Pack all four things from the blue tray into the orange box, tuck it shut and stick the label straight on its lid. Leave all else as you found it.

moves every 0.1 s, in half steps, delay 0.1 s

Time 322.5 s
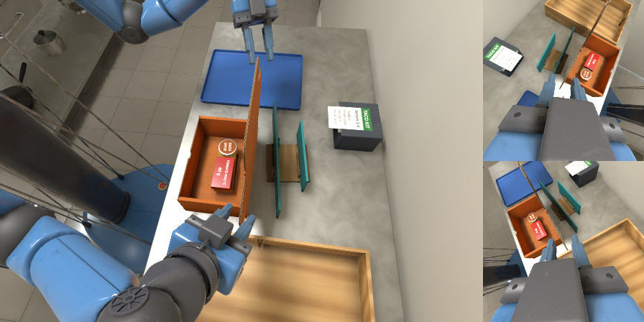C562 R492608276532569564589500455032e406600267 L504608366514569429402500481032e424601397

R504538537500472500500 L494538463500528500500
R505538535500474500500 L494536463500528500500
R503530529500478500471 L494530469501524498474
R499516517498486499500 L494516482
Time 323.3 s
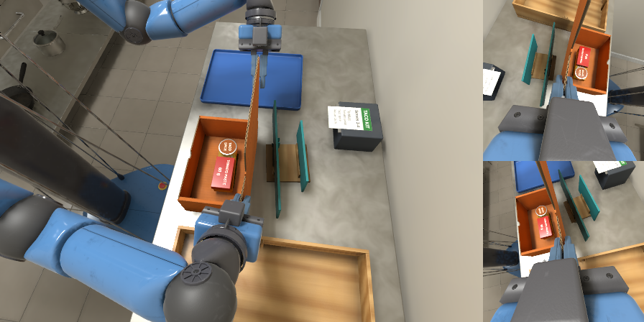C562 R493618285516569570598500478007e411598269 L503618356496569428400500506007e428599394

R500500500500502500500 L500498500500498500500
R498500499500506500497 L497498501500492500497
R497500501500514500500 L496498500500486500500
R493500501500524500500 L493498501500476500500
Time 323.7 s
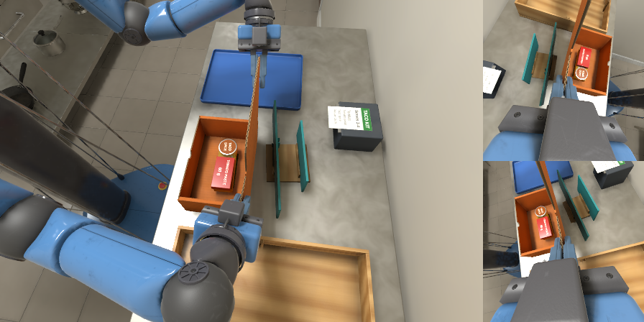C562 R493618285519570569596500473006e409599270 L502618356500569428400500500007e426600394

R489500504500534500500 L489498500500466500500
R487500505500544500500 L487500499500456500500
R486500507500552500500 L486500496500450500500
R487500510500560500500 L483500495500442500500
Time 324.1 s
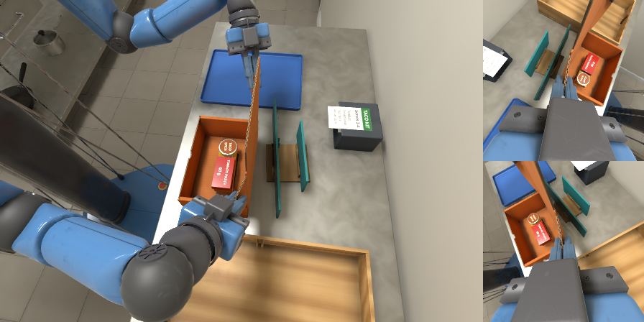C562 R491618286537570562586500449006e400604273 L500618356519569430403500474006e417604393

R486500512500564500500 L482500492500438500500
R487502514501566498500 L483500488501436498500
R487504516500566496500 L483502488499434497500
R483506519501566492500 L480504487497434492500
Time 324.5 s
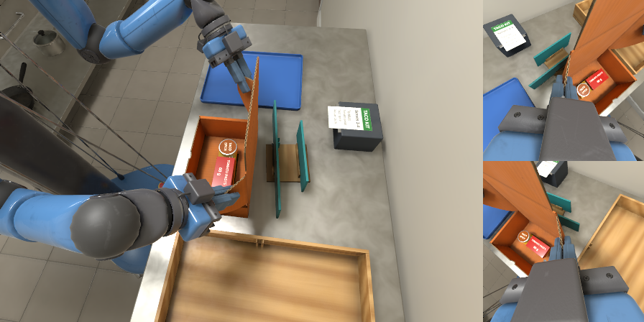C562 R488618289565568533547499412006e378610282 L496618354553568450431501428006e392610390

R481508518501564487500 L478506486497436488500
R480510517502560481500 L475510487492440483500
R480512517503554477500 L474512489489446480500
R478516517505546474500 L475514492488454477500
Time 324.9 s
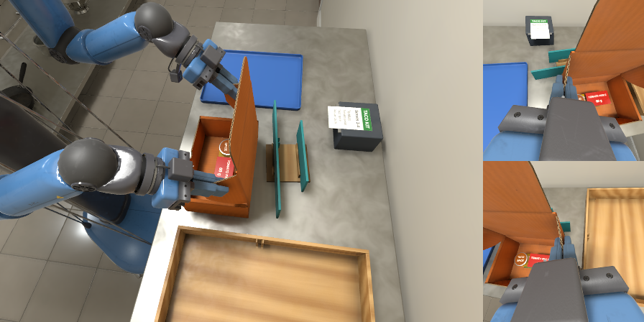C562 R483619293582557500502497400006e360611283 L491619352579557477471502404007e374611394

R477518514506540472500 L475516493489460476500
R476520511504528469500 L474518495488470471500
R477522508503518468500 L477520499489482469500
R476522505501510468500 L477522503491492470500
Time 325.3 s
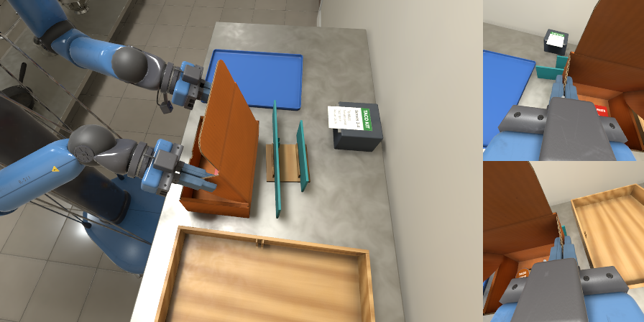C562 R478623296591536481479503402006e350609278 L485623350593536493493497400006e367609402

R477524503498502469500 L477522503494498469500
R478524501496500470500 L477524503494498469500
R480524502496500470500 L481524505496500470500
R484522502497500472500 L483522504497502472500
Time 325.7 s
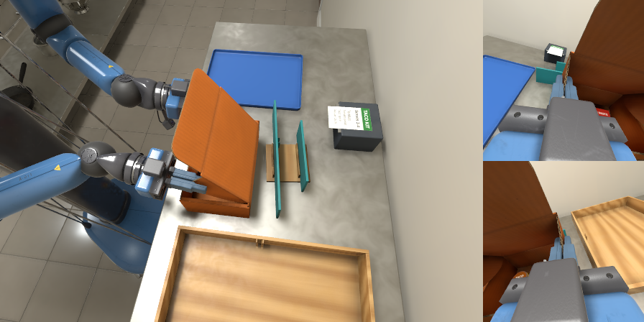C562 R474627296597515480479505402006e346608274 L481627351599515493494495400006e364608407

R487520501495498476500 L486520503498502475500
R489518500492494479500 L489518504501504478500
R492514499490492483500 L491514505503508482500
R494510498491494490500 L494510504506508487500
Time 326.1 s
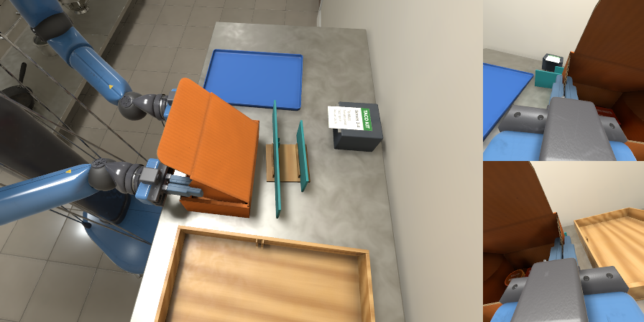C562 R471632297599495484484502401006e345608274 L478632352599495489489497401006e363607408

R496506498492494492500 L497506503506506492500
hold
hold
L500500500
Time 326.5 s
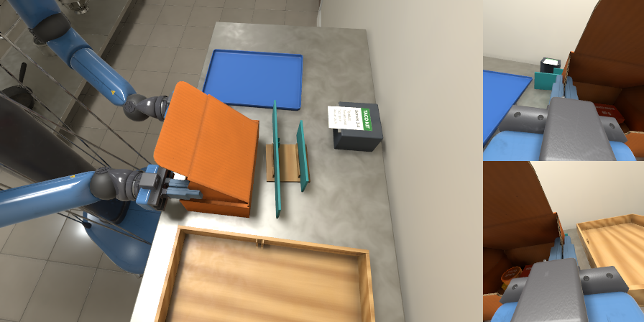C562 R470633296599491487487499401006e344608274 L477633352599491486486501401006e362607407

hold
L500500500500500500522
hold
hold
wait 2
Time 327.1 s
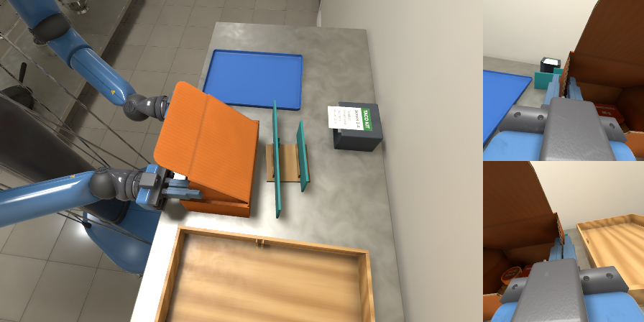C562 R470633296599492487487499401006e344608274 L477633352599491486486501401028e362607407

hold
L496498500
L474498504499500506500
L450498509502500516500
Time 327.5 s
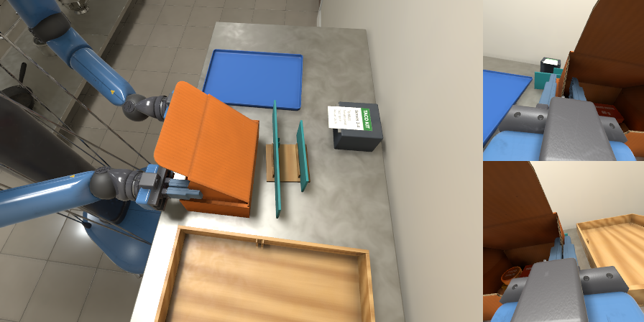C562 R470633296599492487487499401006e344608274 L475633352599493486486500401028e361607409

L424496515502500525500
L414494522501496533500
L453498539500488541500
R500500500 L499500554500480546500
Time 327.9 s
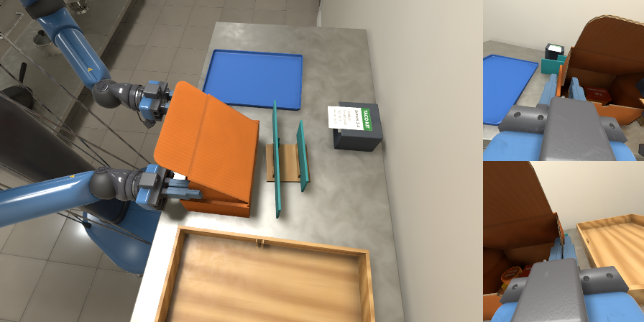C562 R470633296599492487487499401006e344608274 L461632356598514488488499401028e357602423

L525496559499476548500
L533496560498476549500
L544494554499484548540
L562488542499498539540
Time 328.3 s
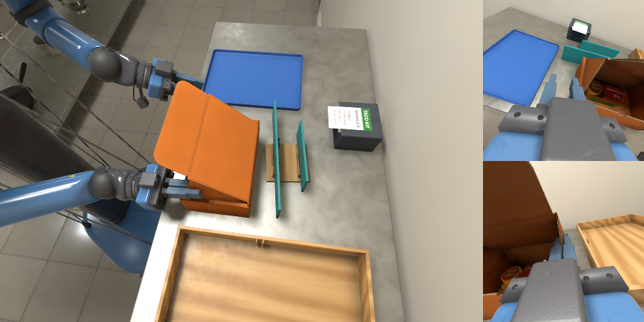C562 R470633297599492487487499401006e344608274 L467631370588548504506497400028e350601417

L577480529500512526540
L588476503499532506540
L593474477498550490540
L585480458492556488537
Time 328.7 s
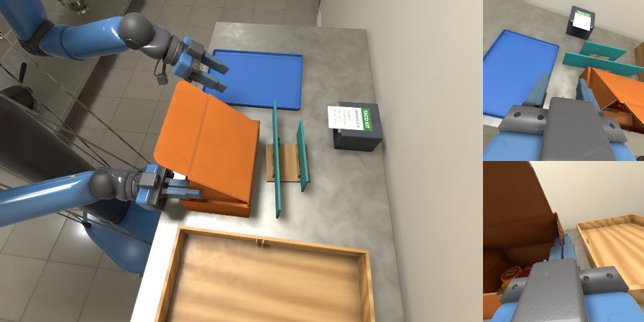C562 R470633296599491487487499401006e344608274 L487626372581557486486496401069e362609395

L571486446486558496500
L556498435480558511500
L539510425477554529500
L521518422476552542500
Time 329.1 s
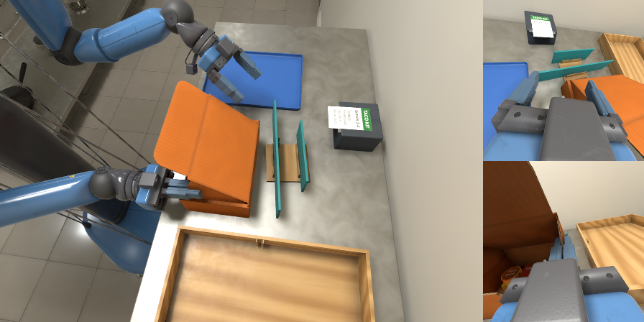C562 R470633296599491487487499401006e344608274 L500625359562558447448480417094e386611391

L509522423477550549500
L504522425478546551500
L504520425477546553500
L498520428480542548500
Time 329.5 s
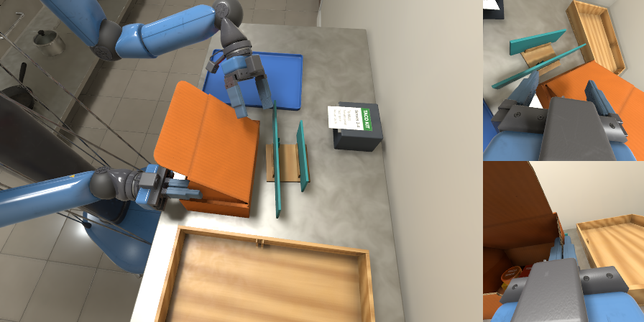C562 R470633297599491487487499401006e344608274 L501629345521562424437450441094e406608391

L491524431484534537500
L481530437489524519500
L473532445496514505500
L474528458499506497500
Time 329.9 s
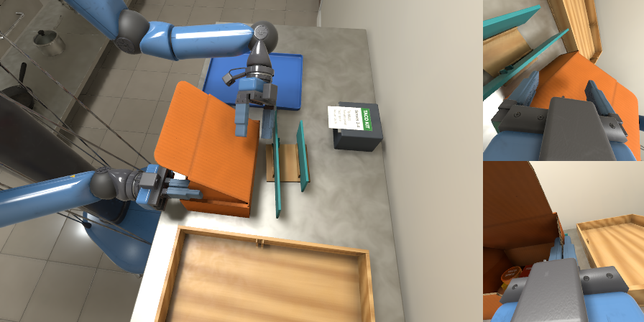C562 R470633296599491487487499401006e344608274 L499635330489554417439430463094e425600387

L484518476
R498500499500500500522 L493508491
hold
hold
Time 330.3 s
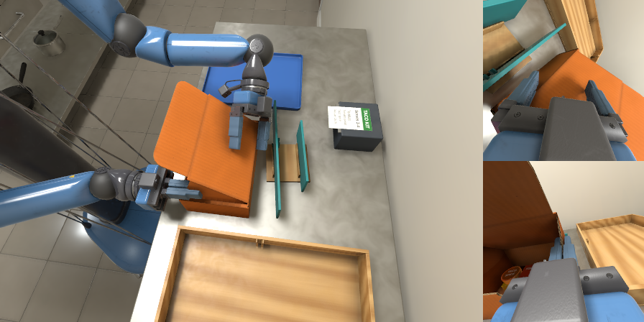C562 R470633296599491487487499401009e344608274 L496638325489554417437431464094e423601385

L498502499500502500500
R500498500
hold
R488494502500500504500
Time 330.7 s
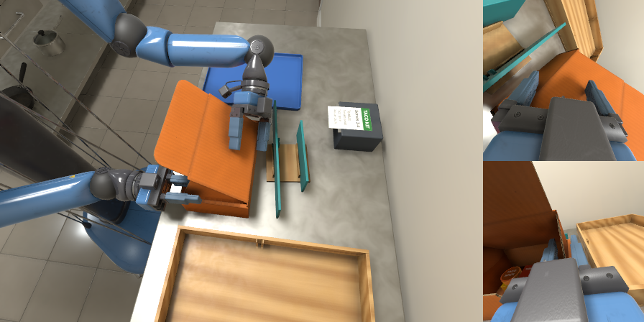C562 R470633296599491487487499401028e344608274 L496638325488554417437431464094e424601385

R465486505502500512500
R442476508503500519500
R423470508504502526500
R420462514506502531472
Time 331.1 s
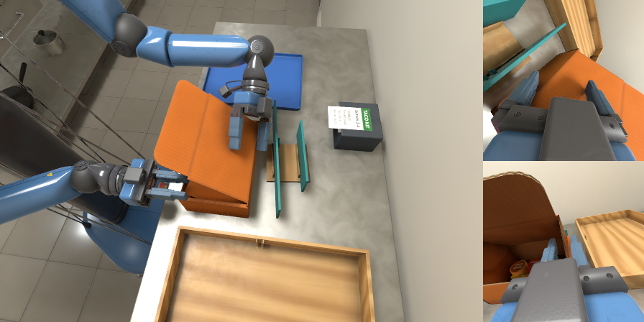C562 R459628298599505486486500401028e336603264 L496638325488554417437431464094e424601385

R430456527507504535500
R451452544507506544500
R475452563508506551500
R489450576510506552500
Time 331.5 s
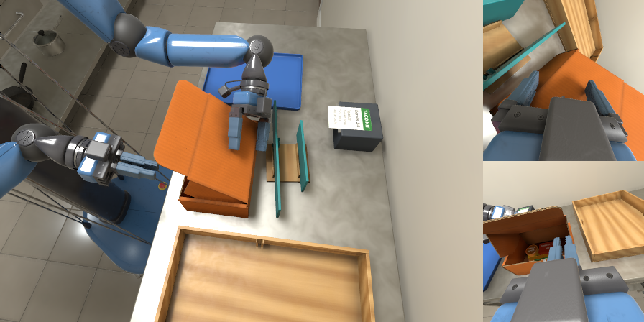C562 R447618307592537484483501401000e343603255 L496638325489554417437431464094e424601385

R492448579510506552500
R495448578509504550500
R502446572510498543500
R517450557511490531500
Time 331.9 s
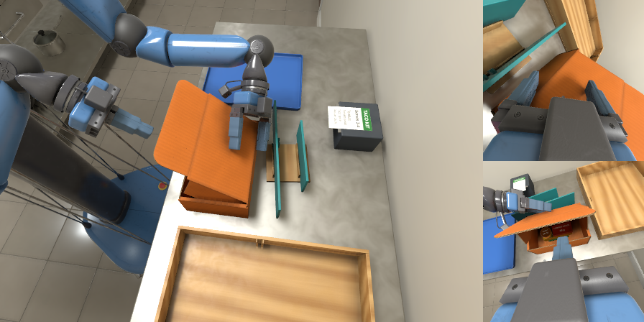C562 R446607324572568488482501402000e362611278 L496638325488554417437431464094e424601385

R535458539514480513500
R538470523513480499500
R525482508509486495500
R511490505
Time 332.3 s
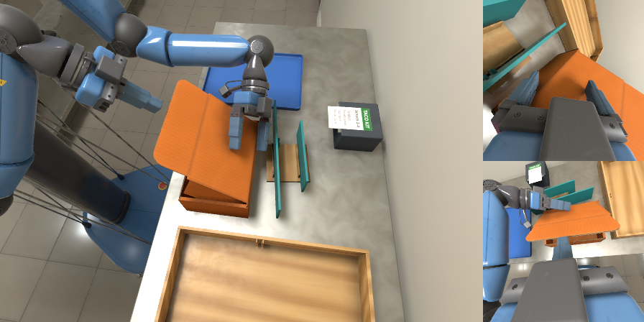C562 R452601329569572502494508401000e369611286 L496638325488554417437431464094e424601385

R504496502503498499500
hold
hold
hold
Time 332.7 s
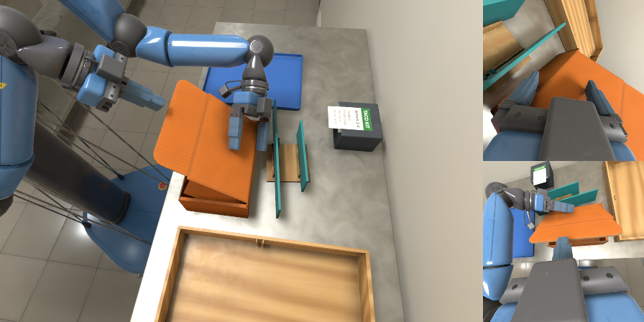C562 R453600330570572504496510401000e369611286 L496638325488554417437431464094e424601385

R505508498499500497500
R512516498500500496500
R514518497
R512516498
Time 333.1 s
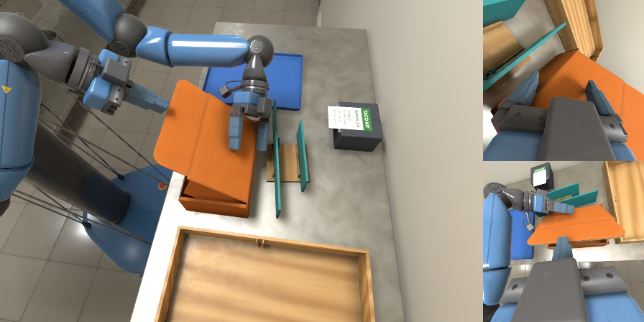C562 R455603329571570504496510401000e367611285 L496638325488554417437431464094e424601385

R504516500
R497520501
R493530501500498496500
R488538502502496490500
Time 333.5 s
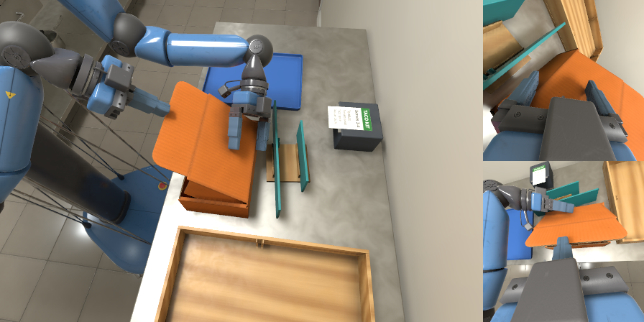C562 R454605330572570504496510401000e366611283 L496638325489554417437431464094e424601385

R488546502504494486500
R492550503503492484500
R496556505503492482500
R502560505503492482500
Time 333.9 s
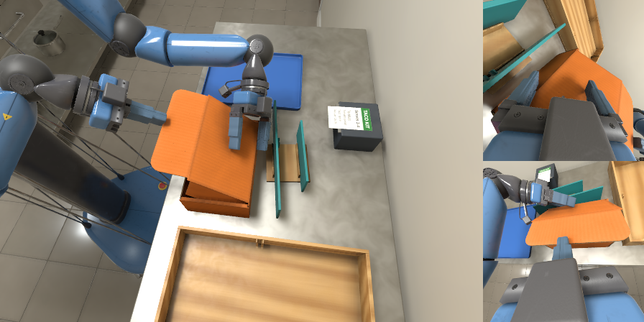C562 R450614330579561509502512401000e356610272 L496638325489554417436432464094e424601385

R511558505503494488500
R518554503
R525550502
R532548503
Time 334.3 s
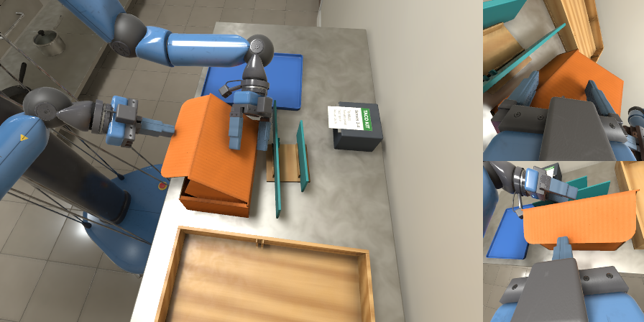C562 R452626330582555513506514401000e350608266 L496638325489554417436432464094e424601385

R537546501502500505500
R538544499502500512500
R529534497501500513500
R520522500502500516500
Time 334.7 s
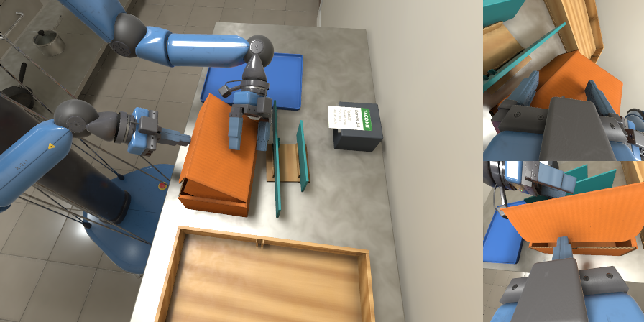C562 R460636330579560513505515401000e352609272 L496638325489554417436432464094e424601385

R511512500502500512500
R506506501
hold
hold
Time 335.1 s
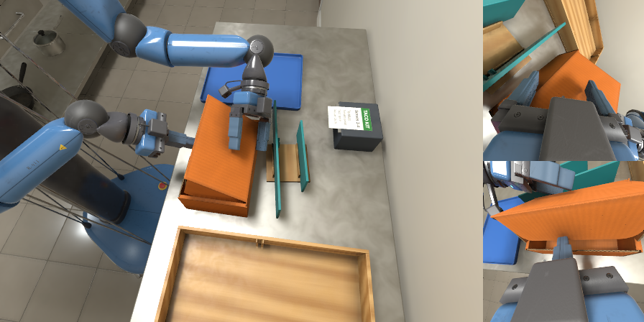C562 R462637330576564514504516401000e354610274 L496638325489554417436432464094e424601385

R497508503500500504500 L495500502498508488500
R493514506501502507500 L490500502497518477500
R493518506501502507500 L488498503495522472500
R496520505501500507500 L488500503496520470500
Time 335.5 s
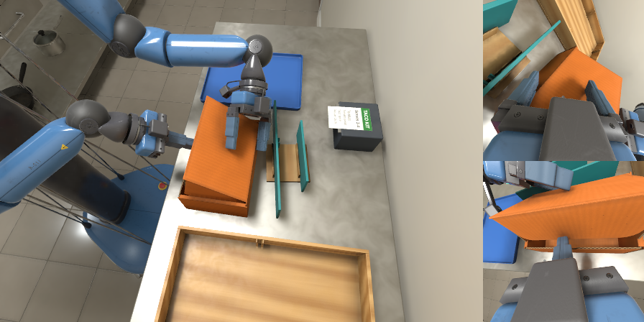C562 R461640330573567513502517401000e354610275 L494638326487554417424441473094e423601385

R498516504 L486506503497520471500
R500508500497498501500 L486508503497520472500
R492490492487494501500 L487510501498516475500
R487470486477490503500 L489512500498514480500
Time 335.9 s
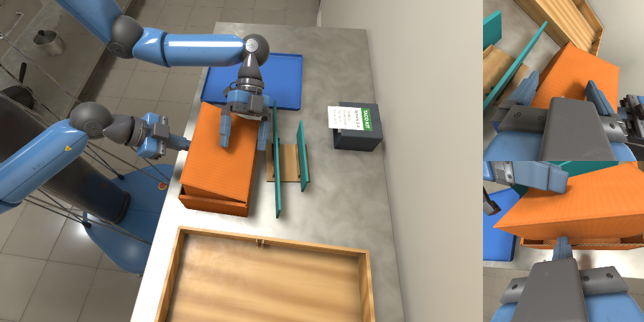C562 R459642330571570512504513401000e355610275 L492638326487553416411457486094e420602386

R491448485477490508500 L494512499501508487500
R503434488481492514500
R528442490488496517500
R553458492495500517500
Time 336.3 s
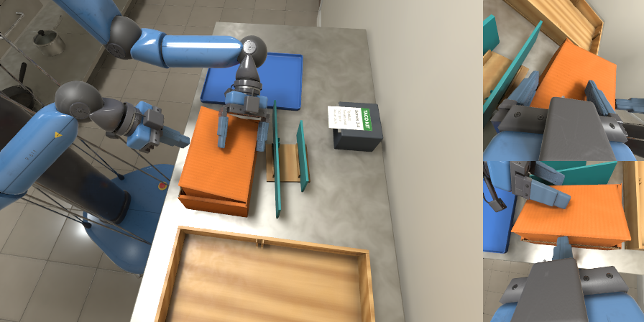C562 R460630327563577507510501400000e361611280 L491639326487554417409461489094e420603386

R560482491496500514500 L500504500501502498500
R553504492499500508500 L500500504
R527520494498500504500 L505486519
R501528498 L513468536501498498472
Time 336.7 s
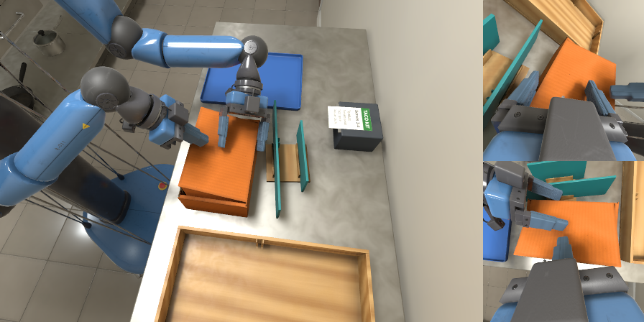C562 R471631326557582505510500400000e372611287 L492638328487554417408461490094e420603386

R488532502 L524454551498494504500
R488536502 L532452557495488511500
R493536501 L547466548491472527500
R497534501 L557484535486458542500
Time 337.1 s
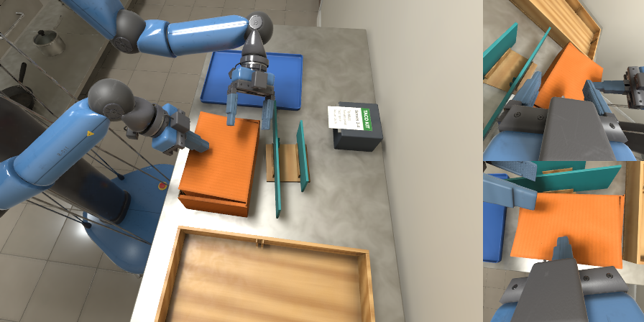C562 R469638326558582505510499400000e368611285 L499629339492550414415452481070e424601390

R499528502 L561494526484452548500
R500524500 L560498522483448549500
R500518500 L561498520481448549500
L560500522482448547500
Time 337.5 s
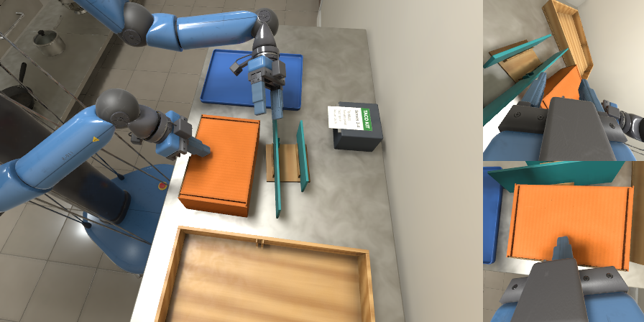C562 R469643326558582505510500400000e367611284 L513628344509538408450422463066e428599394

R499482497 L560500523484448548500
R505458493501496503500 L561502524483448549500
R527438472499484508500 L561502524483448549500
R550434450495470511500 L560502523484450548500
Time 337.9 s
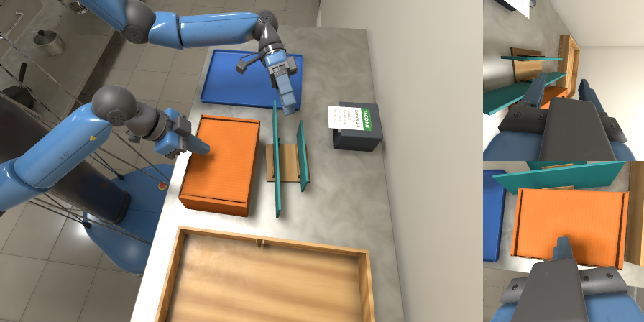C562 R470637325556582507513500401000e368611285 L524629349529534411492408462066e428599395

R563436435494460515500 L559504525484450548500
R566442433494458515500 L559504525484448548500
R560448436496462514500 L557506524485450546500
R548458449495468511500 L549504523484456541500
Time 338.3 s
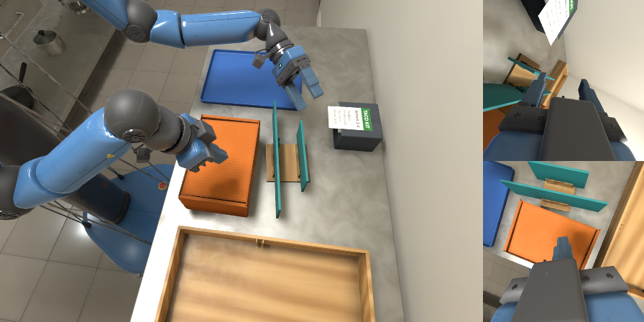C562 R483624311544588518541499409000e385609288 L537630354549538421537410479066e429598395

R529472467497480507500 L530502515488472528500
R513486486498492504500 L514500508494486513500
R502494496497498501500
R498498499
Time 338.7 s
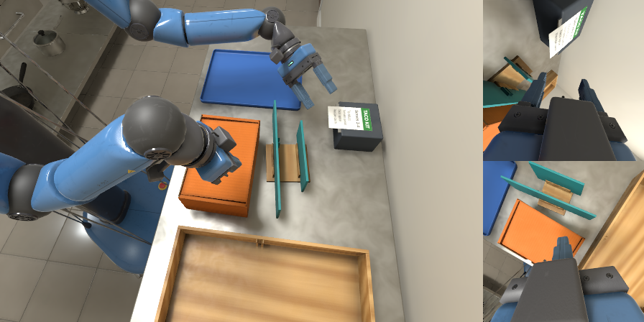C562 R489619305536591522552500415000e399605287 L544630357555542428556417494066e432596394

R500500500500500500500
R500500500
hold
hold
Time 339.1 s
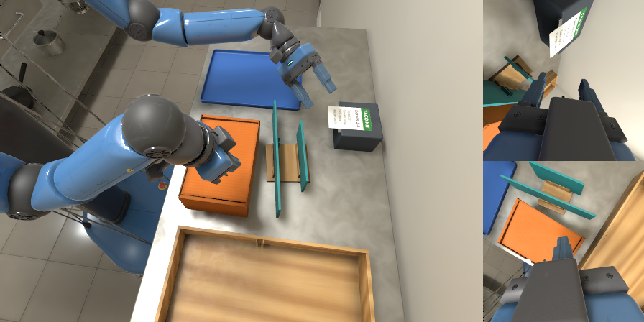C562 R489619305536591522552500415000e399605287 L543630357555542428555417494066e432596394

R500510500e500510500 L500508500e498510499
R499526502e500528500 L500526500e498528499
R499540502e500542500 L500540500e498542499
R500544500e498544499 L500544500e498544499
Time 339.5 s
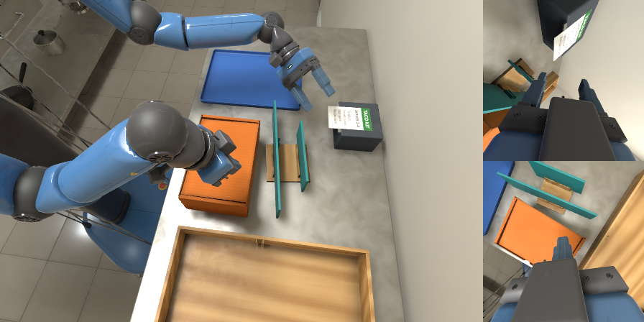C562 R489624305536591522552500415000e399611287 L543636357555542428555417494066e432602394

R501542498e498542499 L500542500e498542499
R500534500e500536500 L500534500e498538499
R498516499e502520501 L500516500e498522499
hold
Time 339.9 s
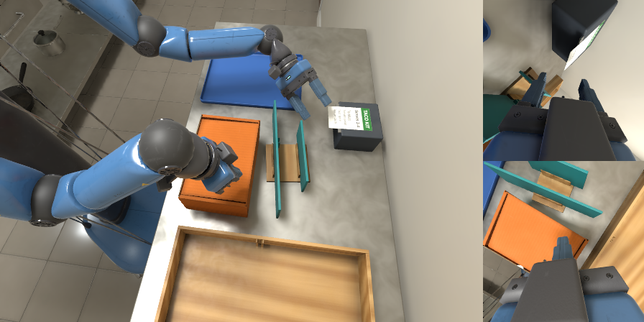C562 R489631305536591522552500415000e399617287 L544643357555542428555417494066e432608394

hold
hold
hold
L515508500502498496466
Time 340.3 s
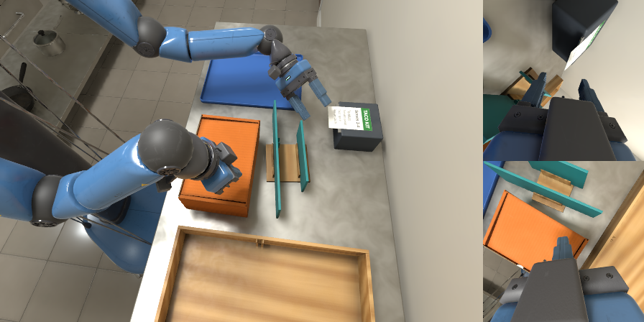C562 R489631305536591522552500415000e399618287 L543643357555542428555417494066e432609394

L529516499501498494500
L536514498501500494500
L538510499500498496500
L536504498
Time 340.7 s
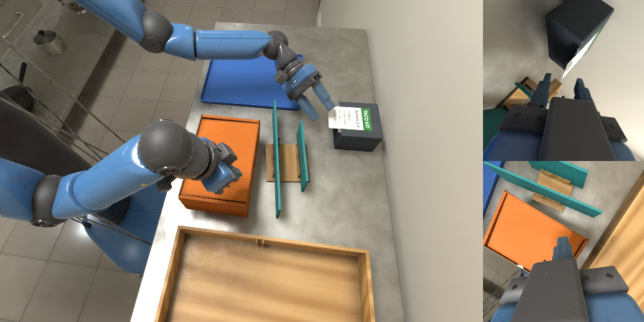C562 R489631305536591522552500415000e399618287 L551646357558540429552415494033e439604394

L529502497501500498467
L519498497
hold
hold
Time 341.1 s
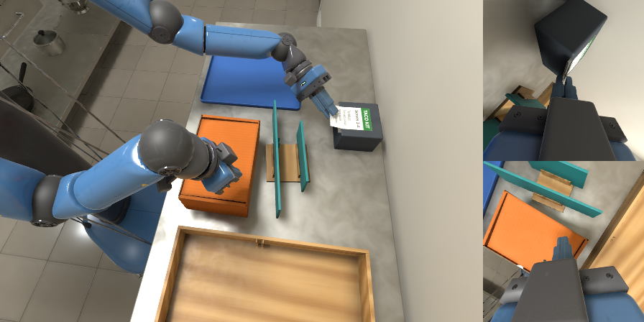C562 R489631305536591522552500415000e399618287 L556644356559539429550414494002e445599394

L496510500
L498488499
R502500501 L494464498
L474446489
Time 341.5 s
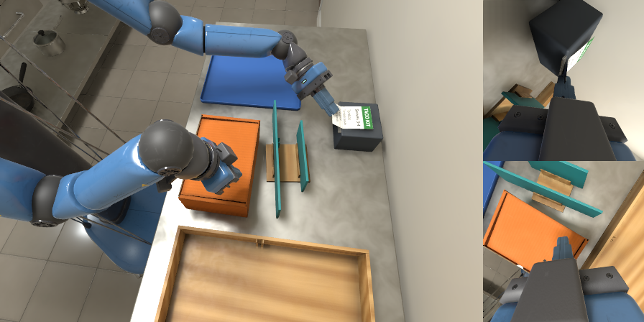C562 R489631305536591522552500415000e399618287 L556642356559539429551414494000e444599394

L446448479
L420450468
L404454461
L393464456
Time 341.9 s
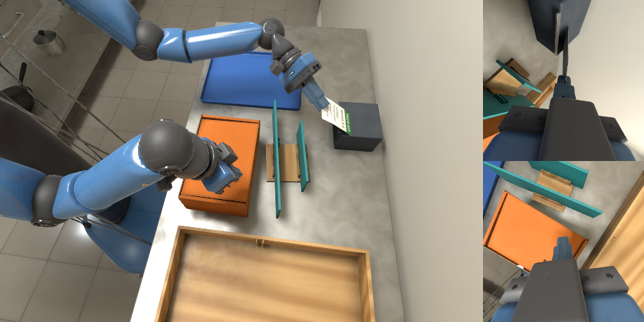C562 R489631305536591522552500415000e399618287 L542631351558540429551414494000e431610392

L388470456497502497500
L387480454497504492500
L383490452498504490500
L383496452498504488500
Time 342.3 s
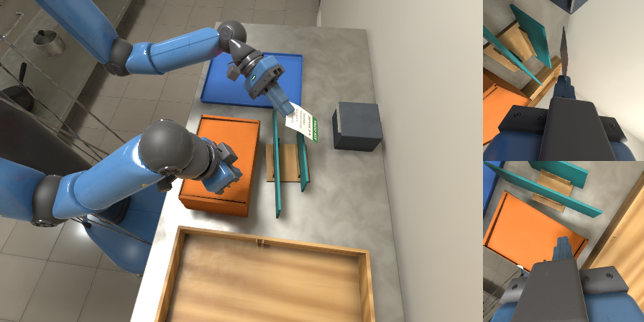C562 R489631305536591522552500415000e399618287 L518626342559537429548412494000e408620389

L383498454499504487500
L383498454497504488500
L384500455497504488500
L392502458498504488500
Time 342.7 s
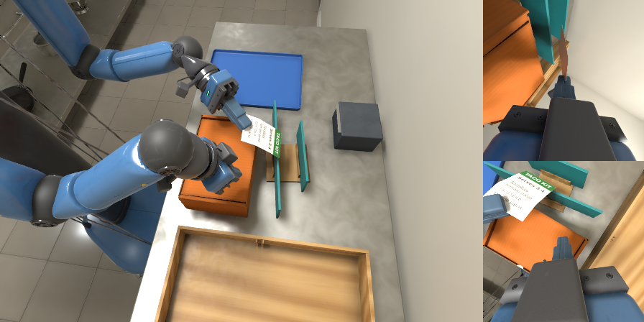C562 R489631305536591522552500415000e399618287 L489625330561530427539408494000e377623392

L403506463498504490500
L424522478499504493500
L448540495
L467548501498502495500
